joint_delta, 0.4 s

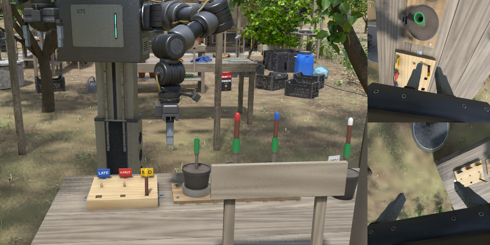R joints 145 15 -119 130 -47 34 -156, 370 -115 487, 0 0 -100, 0 100 0, 110. L joints 93 41 -115 88 -67 3 58, 554 363 210, 2 0 -100, 98 21 2, 29. Torso joints 893. Base. Camera 1736 555 588, -96 -12 -26, -13 99 0

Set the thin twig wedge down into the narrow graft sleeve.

R500499501500501500502500 L439381487387550499520500 B500500500
